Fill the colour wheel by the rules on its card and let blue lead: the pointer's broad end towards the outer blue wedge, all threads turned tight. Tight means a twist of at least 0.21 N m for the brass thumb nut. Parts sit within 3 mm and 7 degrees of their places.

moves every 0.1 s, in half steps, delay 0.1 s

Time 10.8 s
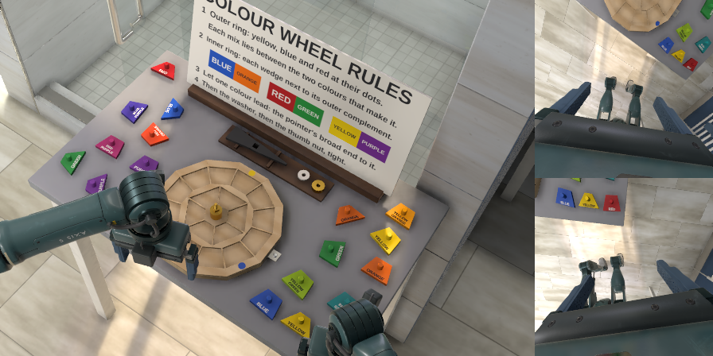C556 R541784346500600499597500475110e570726277 L466767387500600501596500473110e398725359

hold
B501501499
B505504497
B510509494
B515514491
B520518488
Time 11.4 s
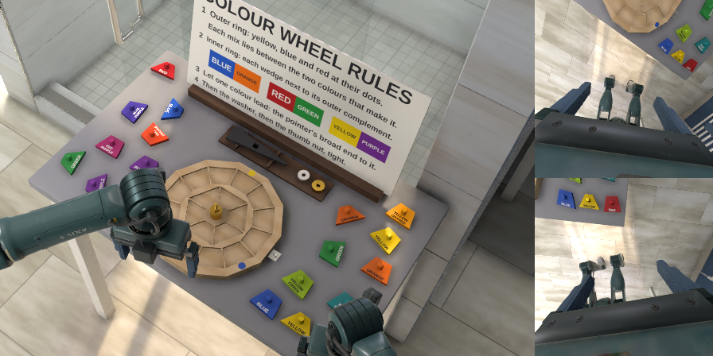C556 R541784348500600499596500474110e569726278 L467767388500600501596501473110e397725361

B524521485
B528525483
B532528480
B536531478
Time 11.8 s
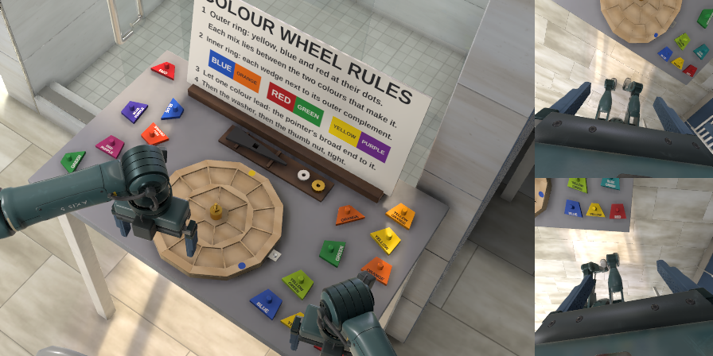C556 R538784356500600499595500470110e564726285 L466767400500600501595501469110e395725376

B538533477
B540535476
B542536474
B543537473
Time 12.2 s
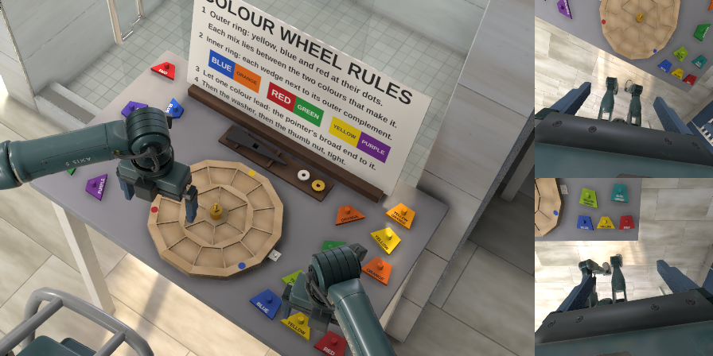C556 R534784369500600499593500463110e555726297 L465767418500600501593501462110e393725399

B544537473
B543537474
B542536475
B540535475
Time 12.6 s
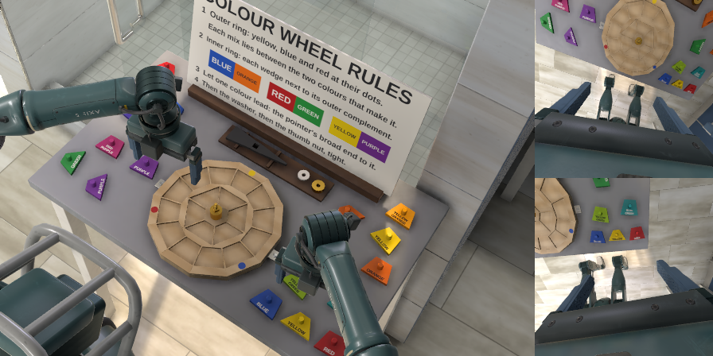C556 R532784385500600499590500456110e547726311 L466767439500600501589501455110e393725425

B538533477
B536531478
B533529480
B529526482
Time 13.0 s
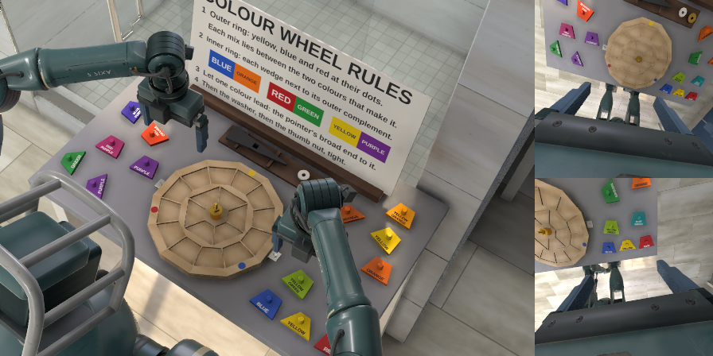C556 R530784399500600499586500450110e540726324 L469767458500600501586500449110e395725449

B525522485
B521518487
B516514490
B511510493
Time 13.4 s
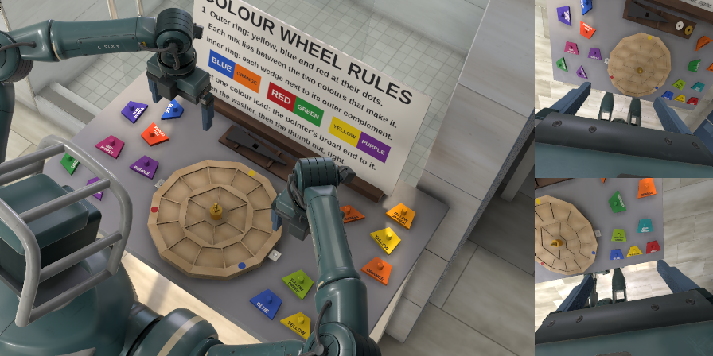C556 R529784409500600499584500446110e536726334 L471767470500600501583500445110e397725465

B506506496
hold
hold
hold
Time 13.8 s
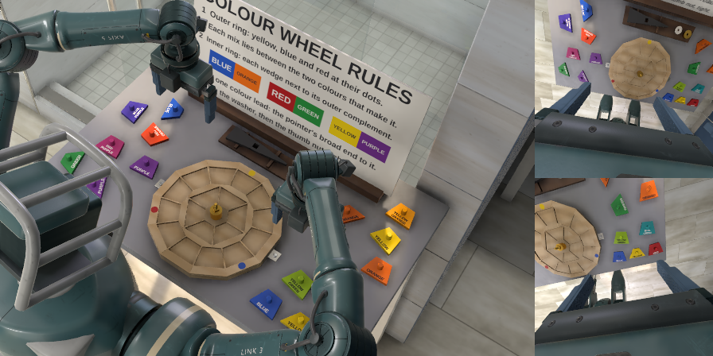C556 R529784411500600499583500444110e534726336 L472768474500600501583500444110e398725470

hold
hold
hold
R502500497
R507498493500504500500
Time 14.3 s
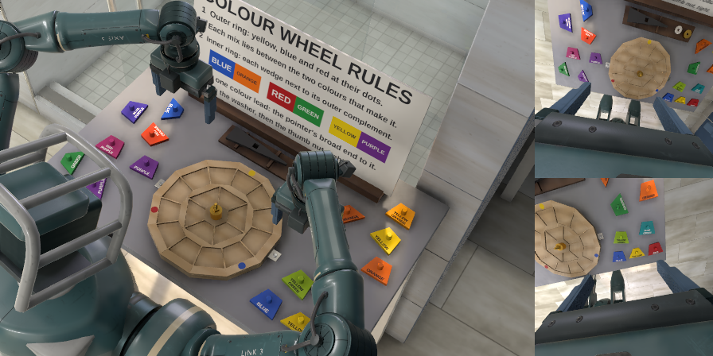C556 R529784411500600499583500444110e534726336 L472767474500600501583500444110e398725470

R512496489501506498500
R517494485503508499500e495500478
R523492479503512499500e494502472
R526492474504514498500e495506468
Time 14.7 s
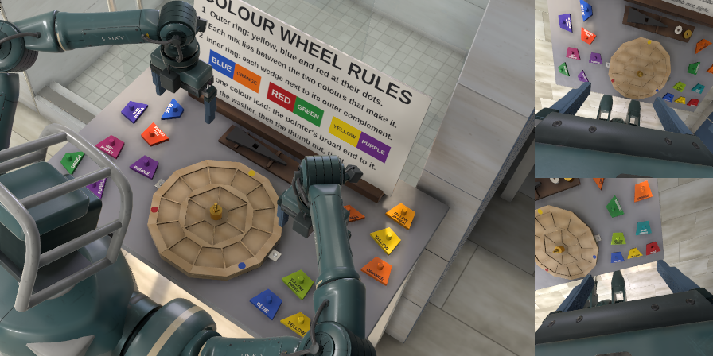C556 R532783408500600500580500440110e534726333 L472767474500600501583500444110e398725470

R530492469504516498500e495510461
R531492463504516501500e494512458
R534494460504518501500e495516453
R533496457506520502500e494520451
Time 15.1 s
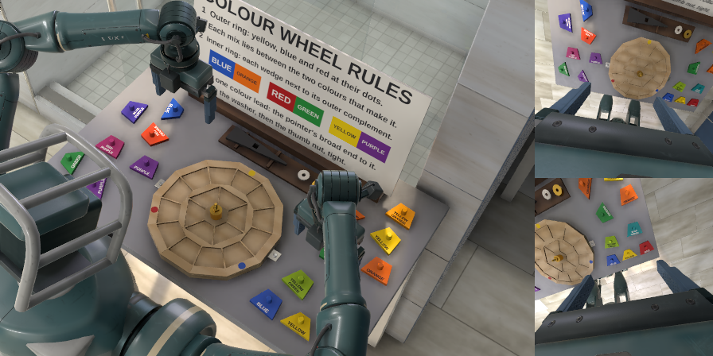C556 R539781401501600504573502431110e533728325 L472767474500600501583500444110e398725470

R531500456506520502500e494524451
R530502455507520504500e494530451
R526508453506520506500e497536450
R525512454507520507500e497542453
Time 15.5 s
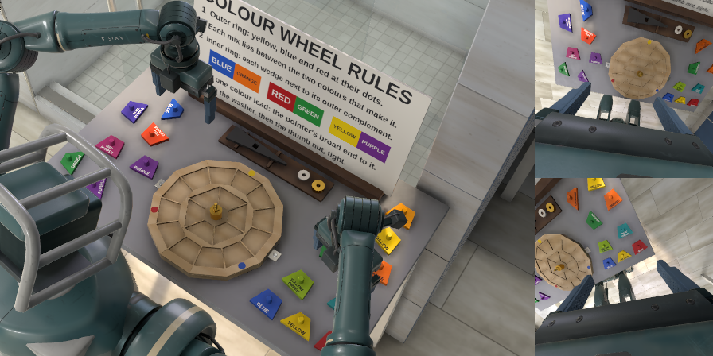C556 R546781392499600509561508421110e532734314 L472768474500600501583500444110e398725470

R520518458507518507500e500546457
R514522464508516510500e500550460
R510526471507514512500e505554467
R505530477506512513500e509560475
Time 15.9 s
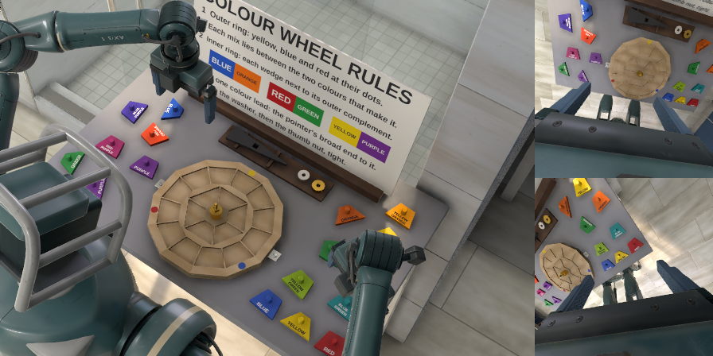C556 R550785383494599516549516415110e532744305 L472767474500600501583500444110e398725470

R502532487506508513500e512560482
R496534495506504513500e515560491
R491534503506502513500e517560497
R488532511504500512500e520558506
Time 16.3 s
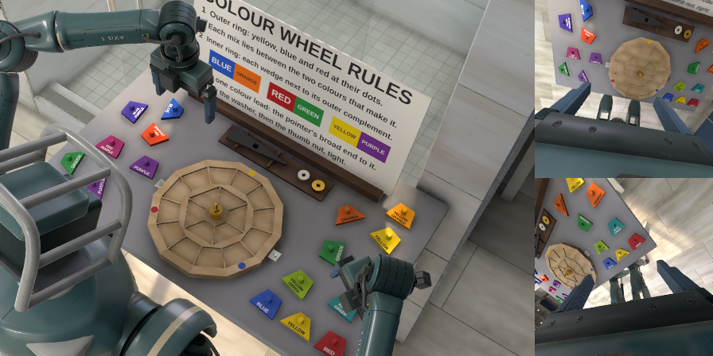C556 R549792381485597521542525413110e534757300 L472767474500600501583500444110e398725470

R483530518503496509500e522552514
R482528524502494508500e525550521
R479522529500492507500e528542530
R476518532498490503500e527534535
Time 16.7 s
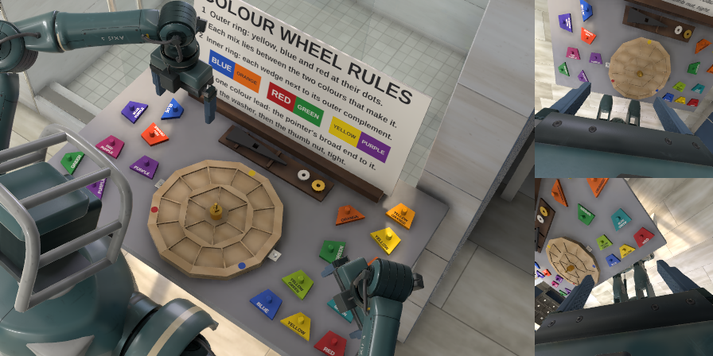C556 R546799385478595523543531415110e539768303 L472768474500600501583500444110e398725470

R475516534497488501500
R475512534497486501500e526524544
R477506535497486498500e524512544 Le500496500
R478502533494488494500e522500543 Le501498498
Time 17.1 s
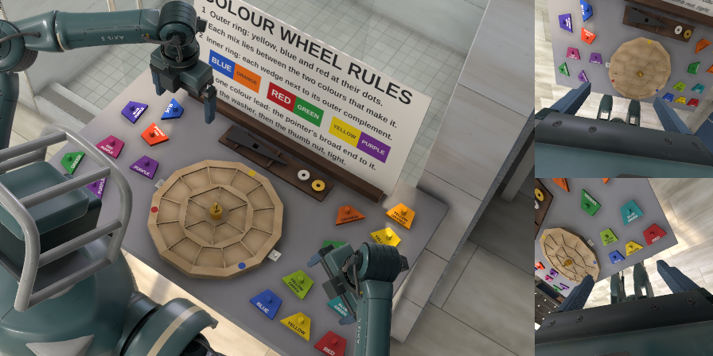C556 R541802392474595518550529419110e545775311 L472767474500600501583501444110e398725470

R478498533494486491500e521494548 Le502500497
R480496530493486488500e518490545
R485496523493490488500e514486540 Le500496500
R487494520493490488500e512480537 Le501506503
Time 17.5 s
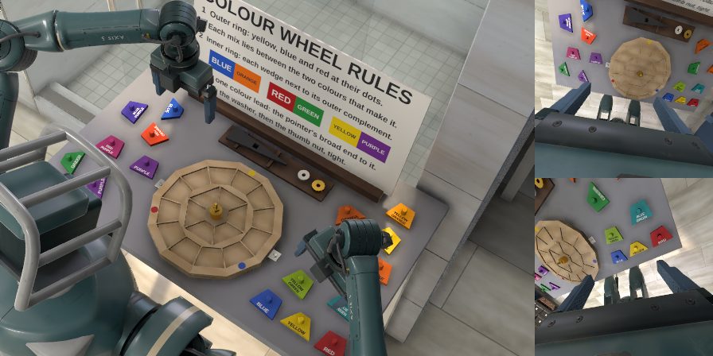C556 R537802399480597512559522423110e549774321 L472767474500600501583501444110e398725469

R491494518492492487500e510478533
R492492516493492486500e508478532
R494492513494494487500e506480528
R496492509494496487500e503478524
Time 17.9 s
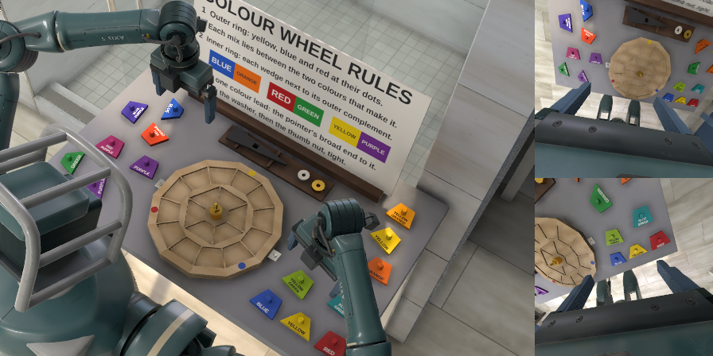C556 R534800402489599505566512426110e551770328 L472768474500600501583500444110e398725470

R497492508495496489500e502476516
R498492506495496489500e502482516
R499492504497498491500e501486513
R501494503497498493500e500486512
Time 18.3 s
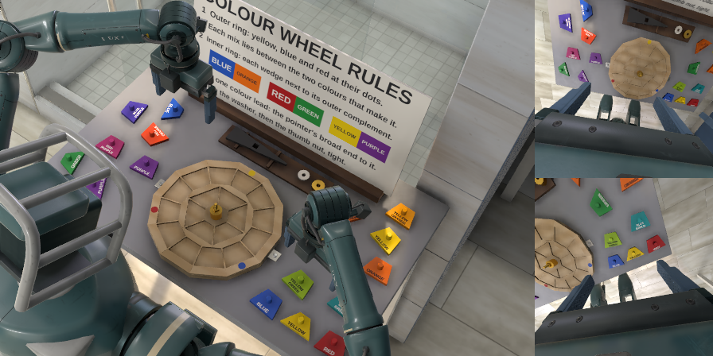C556 R534799404497600501568503427110e552765333 L472767474500600501583500444110e398725470

R501496503498498496500
hold
hold
R510514485498514499460 L491516513500496500460
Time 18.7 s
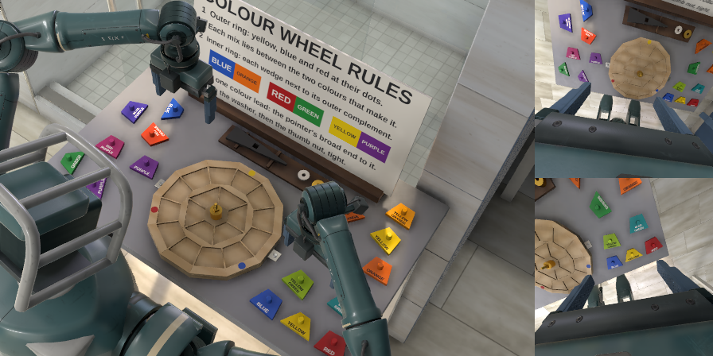C556 R534798404500600500569500428110e552763334 L472767474500600501583501444110e398725470

R521530468498528499460 L479534529500492500460
R532554454500542500460 L468556546500490500460
R540574443500552500460 L461570556500488500460
R543592438498556499460 L457584562500484500460e457532529
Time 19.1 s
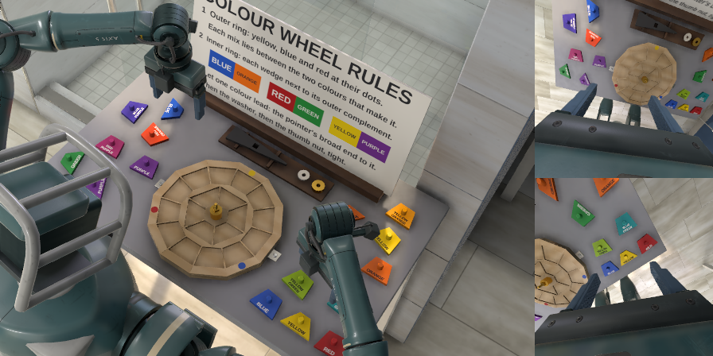C556 R539806397500600500550500414083e551767327 L467776481500600501586500448086e393728473

R541602441498552499460 L454590566500484500460
R532604452500542500460 L454592566500484500460
R524602463500532500466 L454594566500484500464
R514582478500520500500 L457596562502486501500
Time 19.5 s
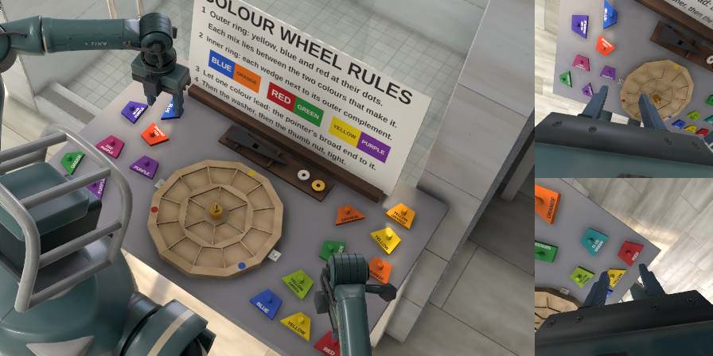C556 R547828385500600499517499401047e545775312 L457795495500600500591500459050e384737480

R508558488 L459598559502486501500e475540520
R502530497500502500500 L461600556500486500500e482540517
L463602552500488500500e486544517
L469602544500490500500e493546517
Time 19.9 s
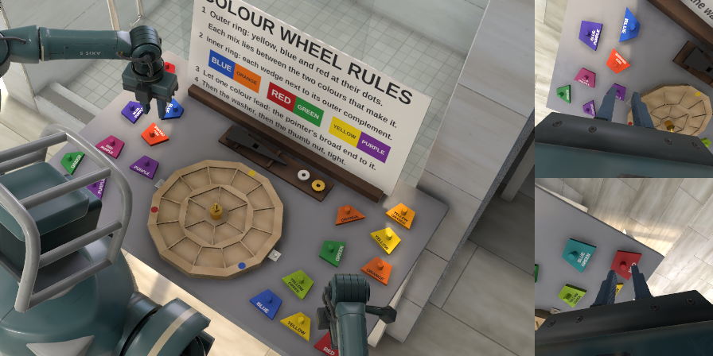C556 R548839383499600499511499401027e544776309 L449817508500600500595501469027e379746484

L475594534502492501500e496550517
L484576521502494501500e493552514
L491556511
L498528503
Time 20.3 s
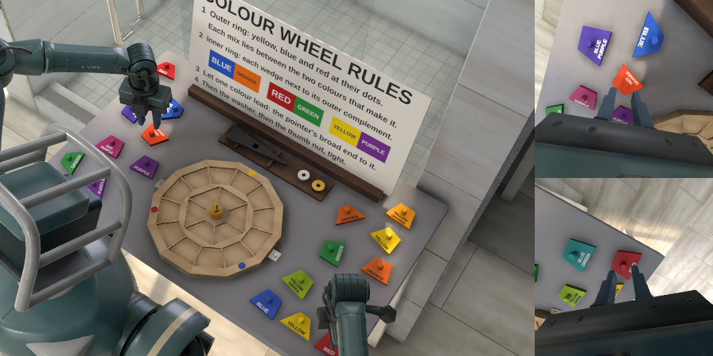C556 R548838383499600499511499401027e544776310 L444835514499600500597501474027e378757488

L500510500
hold
hold
R503526502
R506550502
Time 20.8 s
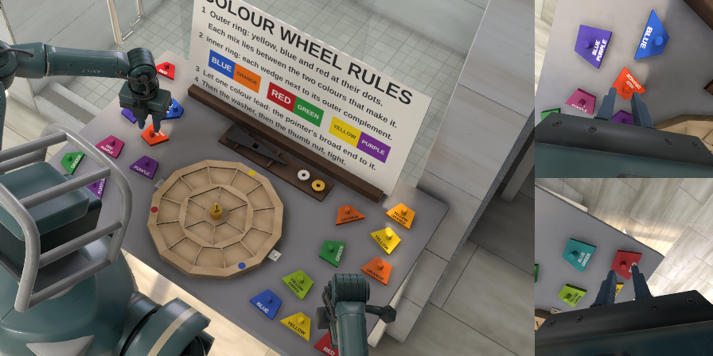C556 R548838383499600499511499401027e544776310 L444838514499600501597501474027e378759489

R504546501
R500524500
R500510500
hold
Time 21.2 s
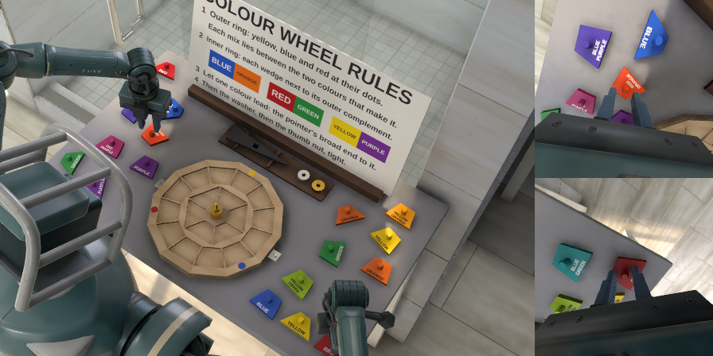C556 R549846383499600499511499401026e544777311 L444838514499600501597501474027e378759489

hold
R500506500498500499481
hold
hold
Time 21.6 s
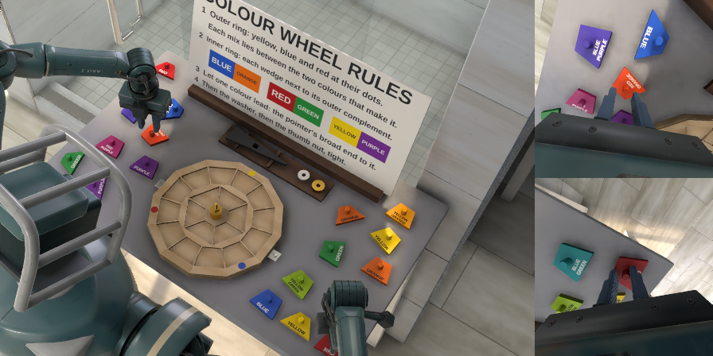C556 R549846384500600499511499401019e544777311 L444838514499600501597501474027e378759489

hold
hold
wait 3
R491486503497504501500
R478464515497510501500
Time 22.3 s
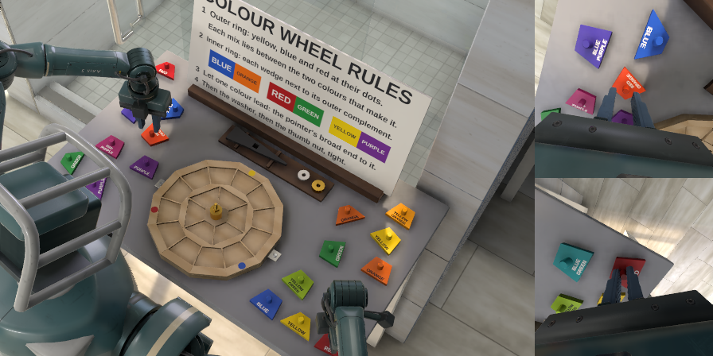C556 R549846384500600499511499401011e544777311 L444838514499600501597501474027e378759489

R452450540500518500500
R427452560499526502500e529484562 Le500500500
R409462572499532502500e534478590
R402472579499536502500e533474610
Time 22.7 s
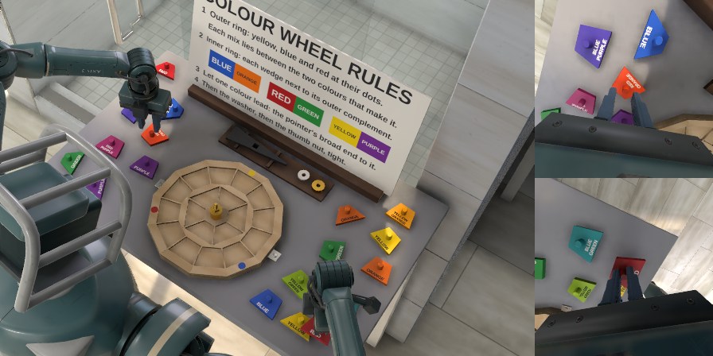C556 R539838391499600498498498400011e548775318 L444838514499600501597501474027e378759489

R396482582499538502500
R395486584499538502500
R395492584501538503500
R393496586499540504500
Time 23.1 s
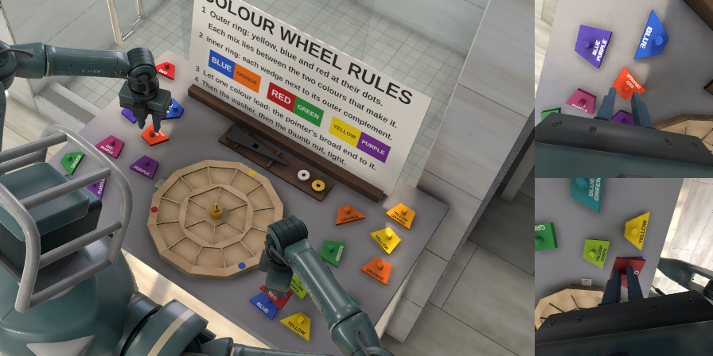C556 R518833408498600496472496404011e554770345 L444838514499600501597501474027e378759488

R395498584499540504500e475488639
R395500584501538503500e460488637
R395502584501538503500 L500500500
R395504587501540503500
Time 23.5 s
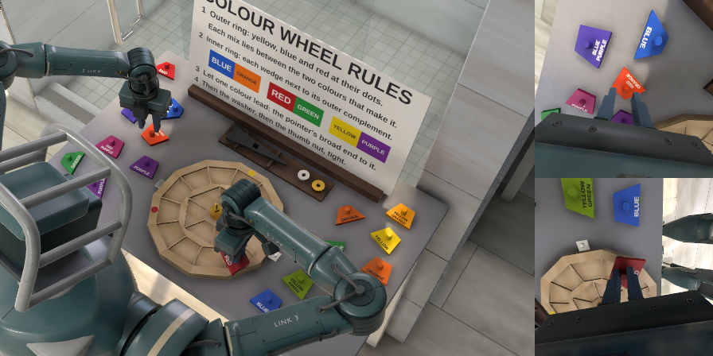C556 R495832426496600496446494416011e549768375 L444838514499600501597501474027e378759489

R395508587501540503500
R397512583502538504500
R402514579502536504500
R414516573502532504500
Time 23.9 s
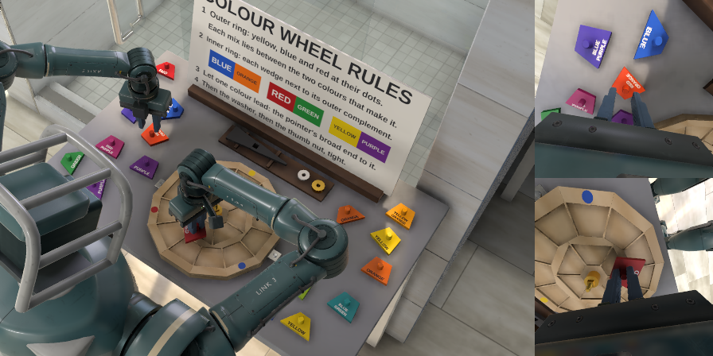C556 R473834444493600497425493434011e535769400 L444838514499600501597501474027e378759488

R433518559501526503500
R454520541502518501500
R479514522502510501500
hold
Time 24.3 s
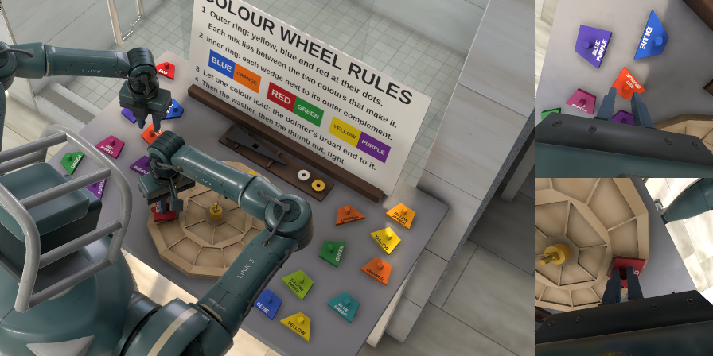C556 R458838457491600498414492450011e521772412 L444838514499600501597501474027e378759488

hold
hold
R508502503503500499500
R513506506503502499500
